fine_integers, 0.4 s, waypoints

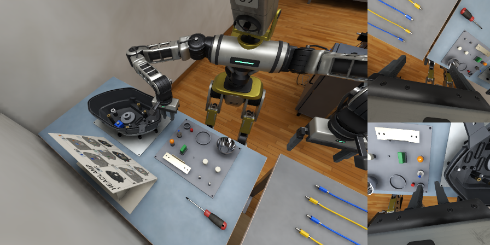R 335 -284 175, 0 -1 -100, 1 -100 1, 30. L 459 240 366, 0 0 -100, 0 -100 0, 110. Base. Camera 763 -15 836, -52 -23 -82, -32 94 -7
33487,-28420,17492,31312,128,-36,3016,45916,23991,36613,-31412,-4,-7,11000,0,0,0

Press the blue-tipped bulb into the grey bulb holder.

32882,-24663,9968,31389,718,-204,3017,45913,23950,36611,-31417,-4,-7,11000,-2,0,0
